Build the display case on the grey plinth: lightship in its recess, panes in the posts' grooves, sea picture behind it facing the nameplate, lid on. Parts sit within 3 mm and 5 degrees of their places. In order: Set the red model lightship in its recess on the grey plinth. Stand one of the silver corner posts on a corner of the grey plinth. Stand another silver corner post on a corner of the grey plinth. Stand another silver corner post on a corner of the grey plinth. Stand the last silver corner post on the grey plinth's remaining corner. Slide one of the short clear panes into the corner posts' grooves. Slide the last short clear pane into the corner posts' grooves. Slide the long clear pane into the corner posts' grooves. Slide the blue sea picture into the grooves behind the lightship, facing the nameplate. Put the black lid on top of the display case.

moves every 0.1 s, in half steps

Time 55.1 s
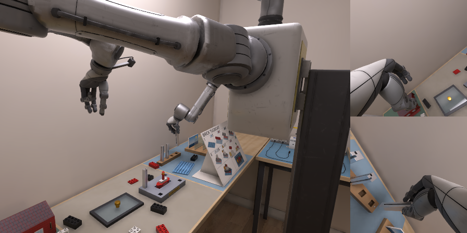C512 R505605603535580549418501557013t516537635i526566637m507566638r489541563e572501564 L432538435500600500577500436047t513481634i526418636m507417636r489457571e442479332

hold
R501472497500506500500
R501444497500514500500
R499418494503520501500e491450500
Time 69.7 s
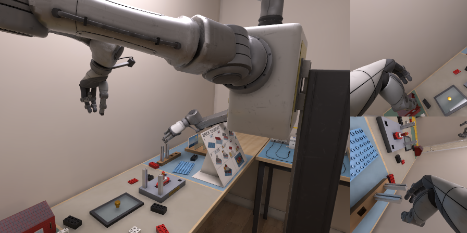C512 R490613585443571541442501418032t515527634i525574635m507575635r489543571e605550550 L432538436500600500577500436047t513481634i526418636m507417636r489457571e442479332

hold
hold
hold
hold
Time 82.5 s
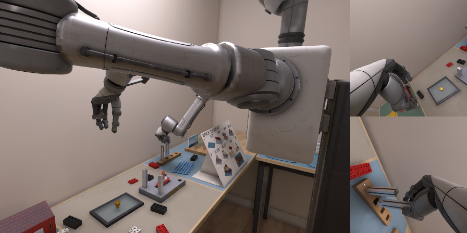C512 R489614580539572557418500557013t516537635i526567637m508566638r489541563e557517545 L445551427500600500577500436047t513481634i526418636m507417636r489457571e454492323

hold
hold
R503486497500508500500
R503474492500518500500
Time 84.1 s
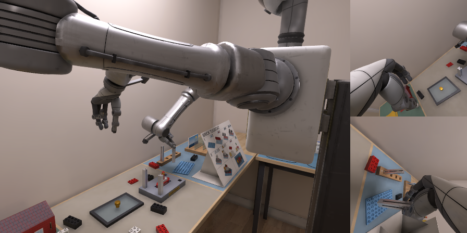C512 R499608540569571511486499599013t516537635i526567637m508566638r489541563e537518530 L445551427500600500577500436047t513481634i526418636m507417636r489457571e454492323

R522498429501538497500e456482454
R522498431502540499500e460476454
R522496431502540499500e463478455
R524498431500540500500e471488464
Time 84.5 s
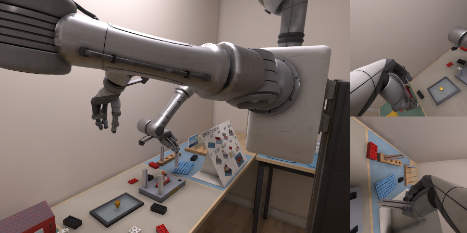C512 R504608525570571492514497599013t516537635i526567637m508566638r489541563e529512522 L445551427500600500577500436047t513481634i526418636m507417636r489457571e454492323

R523502429500540500500
R523508433500538500500e483510477
R519518448499536498500e481512471
R512524468499534498500
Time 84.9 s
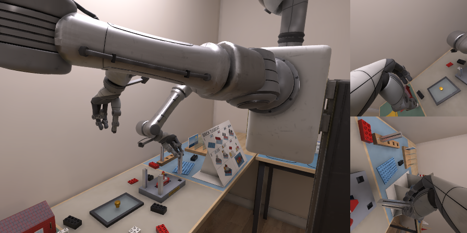C512 R508610510565571473541497591013t516537635i526567637m508566638r489541563e526512517 L445551427500600500577500436047t513481634i526418636m507417636r489457571e454492324

R508528483500524500500
R507526495500514500500
R504516500
hold
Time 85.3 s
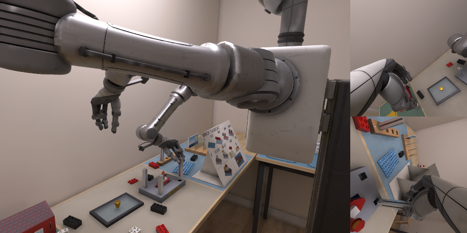C512 R508616508562570465552497585013t516537635i526567637m508566638r489541563e526517516 L445551427500600500577500436047t513481634i526418636m507417636r489457571e454492324

R502498499501500502500
hold
hold
hold
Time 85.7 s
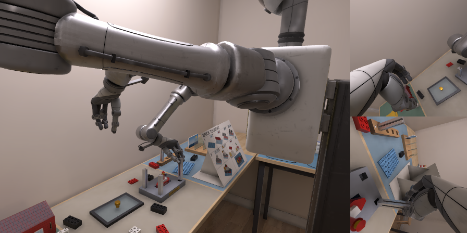C512 R508616507562571465552497585013t516537635i526567637m508566638r489541563e526517516 L445551426500600500577500436047t513481634i526418636m507417636r489457571e454492323

R501502502
R497504503
R496506502
R502504499
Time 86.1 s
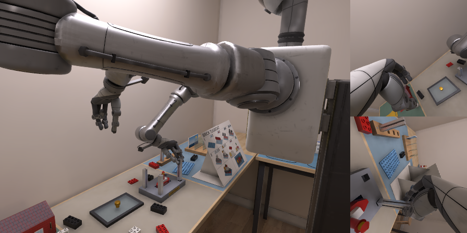C512 R507617508562571465552497585013t516537635i526567637m508566638r489541563e525519515 L445551427500600500577500436047t513481634i526418636m507417636r489457571e454492324

R507504501
R510502502
R509502500
R504504500
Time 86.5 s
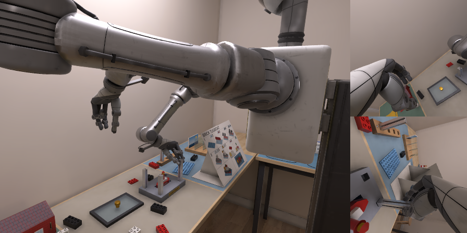C512 R508618508562571465552497585013t516537635i526567637m508566638r489541563e526519516 L445551427500600500577500436047t513481634i526418636m507417636r489457571e454492324

R503504501
R503506501
R502508499
R502510499
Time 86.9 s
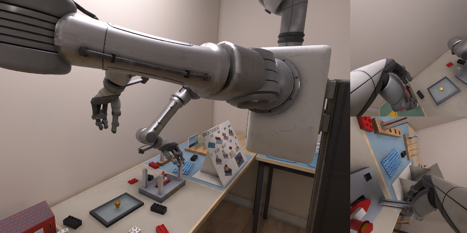C512 R508620508562571465552497585013t516537635i526567637m508566638r489541563e526521515 L445551427500600500577500436047t513481634i526418636m507417636r489457571e454492324

R503510501
R503510501
R503510501
R503508501
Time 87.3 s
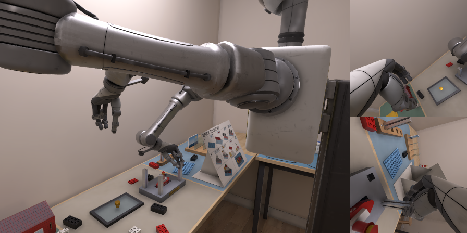C512 R508622508562571465552497585013t516537635i526567637m508566638r489541563e525523514 L445551427500600500577500436047t513481634i526418636m507417636r489457571e454492324

R504504498
R504502498
hold
hold
R503500501t500501500i500498500m500494498
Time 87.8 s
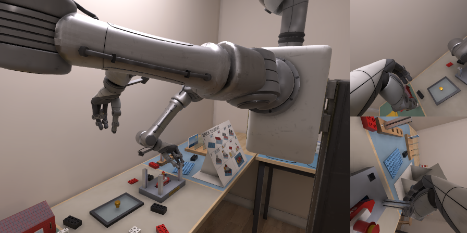C512 R507622508562571465552497585013t516537635i526567637m508566638r489541563e525524514 L445551426500600500577500436047t513481634i526418636m507417636r489457571e454492324

Rt500501500i500499500m500499500
Rt500500499i500501500m500501500
R504498500t500501500
Rt500500499i500502500m500501500
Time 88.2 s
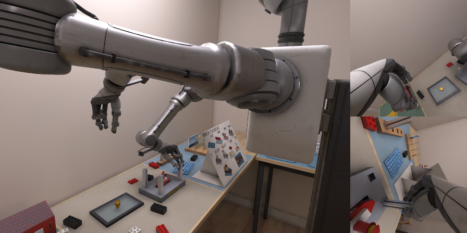C512 R508623508562571465552497585017t516535635i526568637m508567638r489541563e525524514 L445551427500600500577500436047t513481634i526418636m507417636r489457571e454492324

Rt500499500m500501500
Rt499496499i500505499m500505499
Rt499493499i499505499m499506498r500501504
R503494501i499504499r500501505
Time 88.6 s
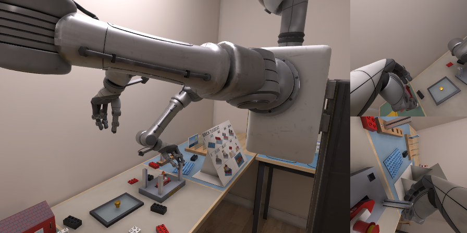C512 R508622508562571465552497585027t515530634i526573636m507572637r489541565e525524514 L445551427500600500577500436047t513481634i526418636m507417636r489457571e454492324

R503490501i500501499m499502499r500501505
R504482498t500499500m500500499r500502504
R504470498r500502503
R503456501i500499500
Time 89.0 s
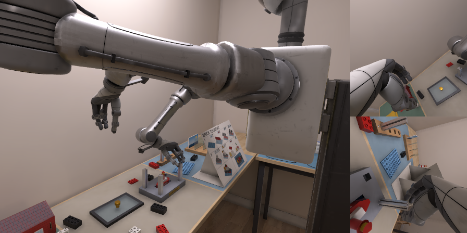C512 R508618508562571465552497585029t515528634i526573635m507573635r489543570e526520515 L445551427500600500577500436047t513481634i526418636m507417636r489457571e454492324

R503452501e498462505
R504470500r500500501
R503488501
hold
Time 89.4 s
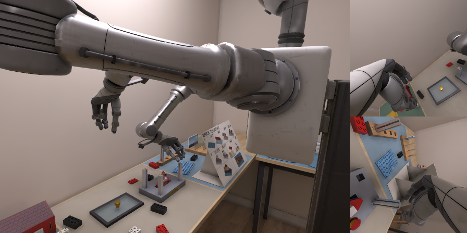C512 R507612508562571465552497585029t515528634i526572636m507573635r489543571e526514517 L445551426500600500577500436047t513481634i526418636m507417636r489457571e454492323

hold
hold
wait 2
R504500500
hold
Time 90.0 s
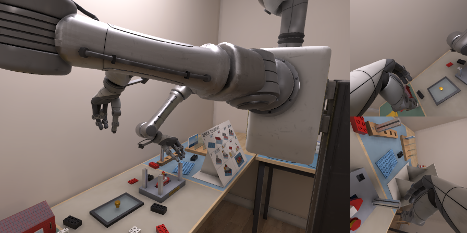C512 R508612508562571465552497585029t515528634i526572636m507573635r489543571e526515517 L445551427500600500577500436047t513481634i526418636m507417636r489457571e454492323

hold
hold
R498496512500492500500t500499500i500502500m500502500
R491496524500482500500
R485494535500474500500
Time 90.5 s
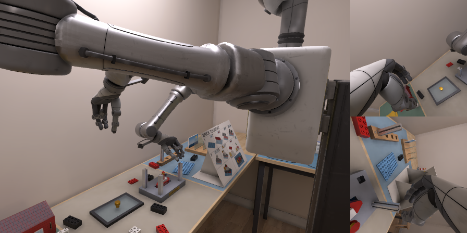C512 R506612510564570469546497588031t515528634i526574636m507574635r489543571e525515516 L445551427500600500577500436047t513481634i526418636m507417636r489457571e454492323

R482494545498470501500t500499500
R480494548498466501500
R479494551501464502500
R479494551501462502500
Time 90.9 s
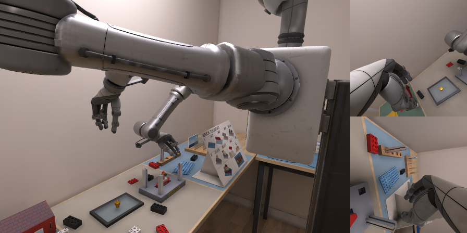C512 R502611521570570485524498597032t515527634i526574636m507575635r489543571e525514516 L445551427500600500577500436047t513481634i526418636m507417636r489457571e454492323

R479494551499462503500
R479494553498464501500
R479494553500464500500e503490503
R479494553501464502500e504486505
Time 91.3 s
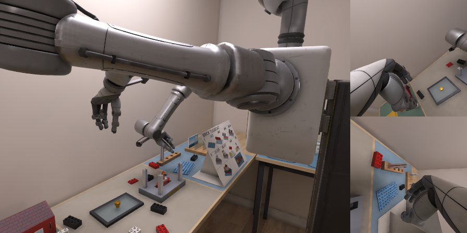C512 R497610533571570504496499600032t515527634i526574636m507575635r489543571e526512517 L445551427500600500577500436047t513481634i526418636m507417636r489457571e454492323

R479492551499464503500e506484508
R480494550499462503500e512490517
R481494552499462503500e523504532
R482494554498464501500e529510537
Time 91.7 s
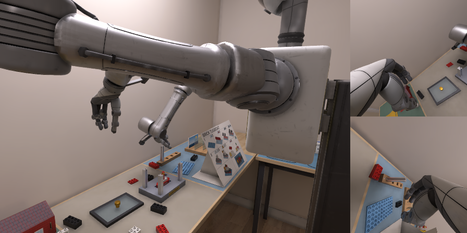C512 R491609545567571522469499595032t515527634i526574636m507575635r489543571e529509521 L444551426500600500577500436047t513481634i526418636m507417636r489457571e454492323

R482494554498464501500e535514541
R481494552499464503500e533504536
R484496553499464503500e536506537
R482496554499462503500e539512540
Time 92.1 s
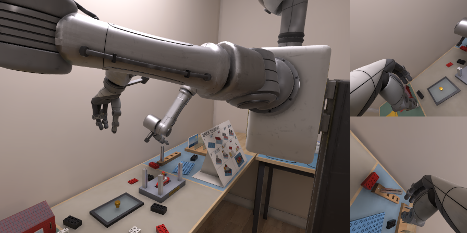C512 R486608557559571539445500584032t515527634i526574636m507575635r489543571e536510529 L445551427500600500577500436047t513481634i526418636m507417636r489457571e454492323

R483500556499462503500
R486508548499464503500e535514530
R491516534499466503500e534524529
R497522519499470503500e533528525
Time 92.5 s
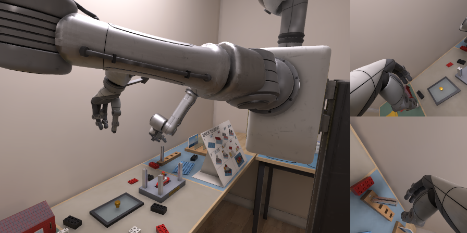C512 R482609568546571553425500566032t515527634i526574636m507575635r489543571e544512536 L445551427500600500577500436047t513481634i526418636m507417636r489457571e454492323

R501528508498476501500e530532520
R503538503498486501500e522546510
R504546500
R504546500
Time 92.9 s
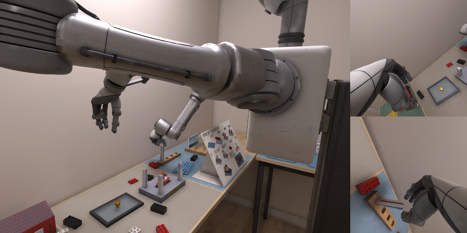C512 R481617569540572557418501557032t515527634i526574636m507575635r489543571e548520539 L445551427500600500577500436047t513481634i526418636m507417636r489457571e454492323

R502538499
R502520499
hold
hold
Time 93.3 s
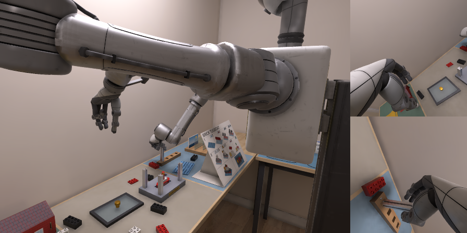C512 R481623569540572557418501557032t515527634i526574636m507575635r489543571e548525538 L445551427500600500577500436047t513481634i526418636m507417636r489457571e454492323

R504498500
hold
Rt502512500i500494500m500494501r500499495
hold
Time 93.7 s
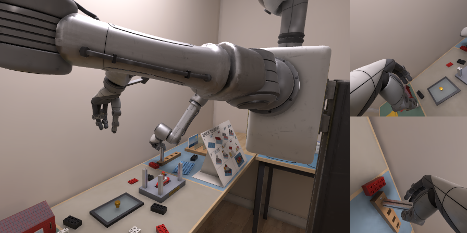C512 R481623569540572557418500557023t516532634i526571636m507572636r489543569e548525538 L445551427500600500577500436047t513481634i526418636m507417636r489457571e454492323

Rt502511500i500494500m500494501r500499495
Ri499494500m500492499r500498496
Rt501505500m499492499
Rt501508499i499494500m499492499
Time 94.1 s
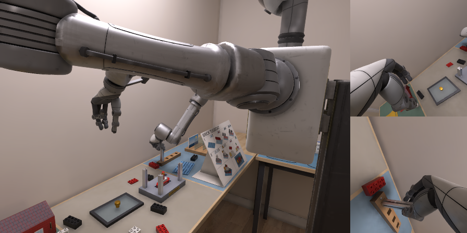C512 R481623569540572557418500557015t516536635i525567636m507566637r489541564e548525538 L445551427500600500577500436047t513481634i526418636m507417636r489457571e454492323

Rt502513498i500494500m499491498
Rt503516495m499489496
Rt503515496i499492498
Rt502513496
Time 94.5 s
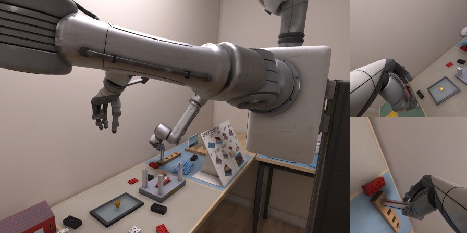C512 R481623569540572557418500557013t516536636i526566637m506565638r489541564e548525538 L445551427500600500577500436047t513481634i526418636m507417636r489457571e454492323

hold
hold
R503480501
R503462501
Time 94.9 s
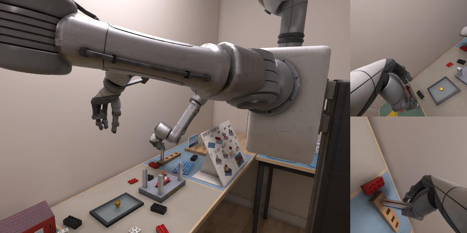C512 R481620569540572557418500557013t516535636i526565637m506565637r489541564e548524538 L445551427500600500577500436047t513481634i526418636m507417636r489457571e454492323

R502456499
R504462498
R502476499e496486500
Re494496496
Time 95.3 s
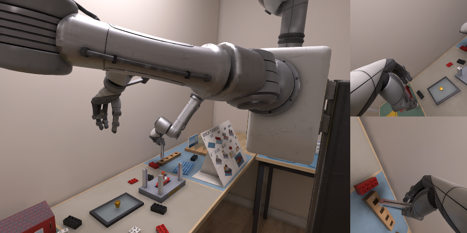C512 R481614569540572557418500557013t516535636i526565637m506564637r489541564e549518540 L445551427500600500577500436047t513481634i526418636m507417636r489457571e454492323

hold
hold
R507496477
R512492451
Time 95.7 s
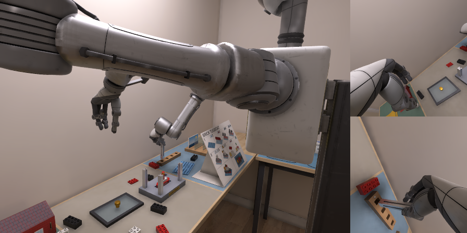C512 R482614566540572557418500557013t516535636i526565637m506564637r489541564e549518540 L445551427500600500577500436047t513481634i526418636m507417636r489457571e454492323

R514488426e487492490
R515486410e478488484
R517486399
R519486394499500498500
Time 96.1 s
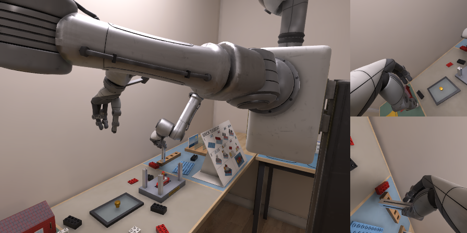C512 R485611546539572557418500557013t516535636i526565637m506564637r489541564e546516538 L445551427500600500577500436047t513481634i526418636m507417636r489457571e454492323

R519486394
R518488396e468504471
R517498403497502499500e463510466
R513510416
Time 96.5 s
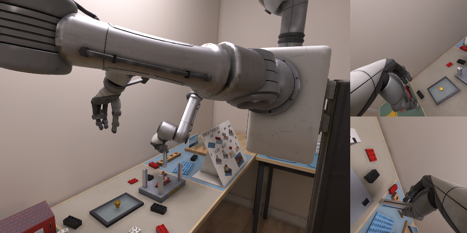C512 R488610525539573556418501557013t516535636i526565637m506564637r489541564e540516533 L445551427501600500577500436047t513481634i526418636m507417636r489457571e454492323

R509526446
R506532478
R505522496
R504508500
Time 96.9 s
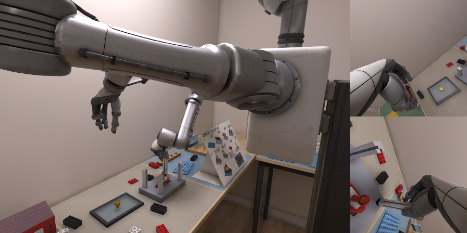C512 R488616520540573556418501557013t516535636i526565637m506564637r489541564e537522529 L444551427500600500577500436047t513481634i526418636m507417636r489457571e454492324

hold
hold
hold
hold
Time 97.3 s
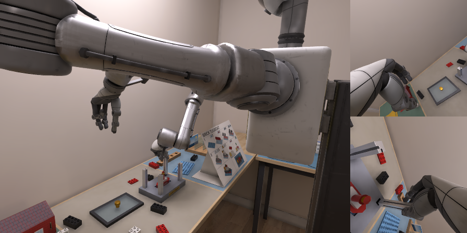C512 R488616519540573556418501557013t516535636i526565637m506564637r489541564e537522529 L445551426500600500577500436047t513481634i526418636m507417636r489457571e454492323

hold
R500496500
hold
hold
hold
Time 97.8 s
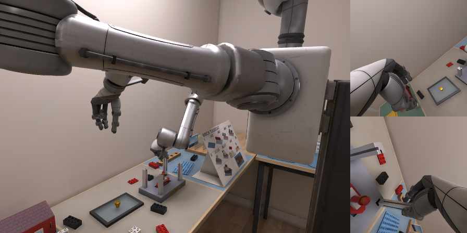C512 R488615519540573556418501557013t516535636i526565637m506564637r489541564e537522529 L445551427500600500577500436047t513481634i526418636m507417636r489457571e454492323

R504502500
R504506498
R503508497
R504506498
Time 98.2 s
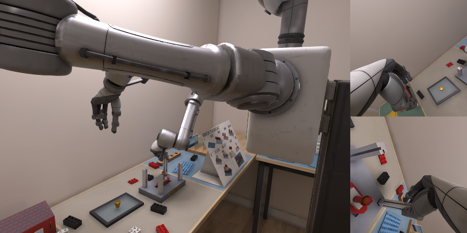C512 R488617519540573556418501557013t516535636i526565637m506564637r489541564e537523528 L445551427500600500577500436047t513481634i526418636m507417636r489457571e454492323

R504504505
R505502507
R504502505
R503502503
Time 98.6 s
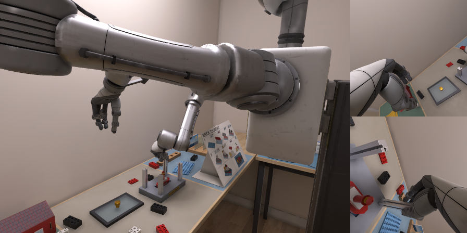C512 R488618520540573556418501557013t516535636i526565637m506564637r489541564e537524528 L445551427500600500577500436047t513481634i526418636m507417636r489457571e454492323

R503504501
R502506499
R502508499
R503510501
